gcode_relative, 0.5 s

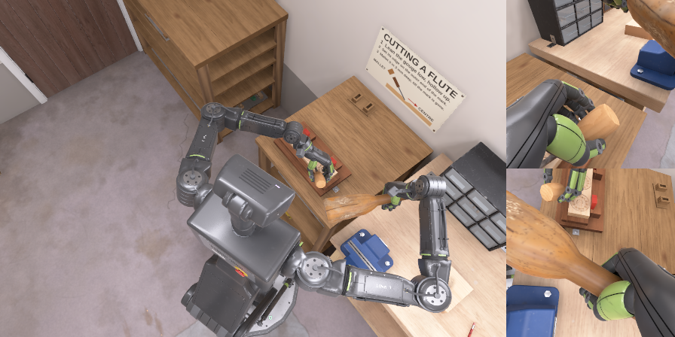R 406 -315 1072, -40 -16 -90, 60 70 -39, 0, tips 16 49 120, 22 52 126, 5 38 119, -13 47 122, -27 48 108. L 405 -63 979, -42 -33 -85, -59 81 -2, 32, tips 14 -23 124, 22 -71 125, 4 -69 125, -13 -65 121, -28 -67 109. Base. Camera -173 -203 2278, 33 26 -91, 59 -81 -2

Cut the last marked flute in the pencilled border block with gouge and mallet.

T1 G91 G1 X11.9 Y-5.5 Z9.3 A-5.6 B-3.2 C-1.3 S0.0
T2 G91 G1 X6.0 Y0.6 Z6.8 A1.0 B1.9 C2.3 S17.1
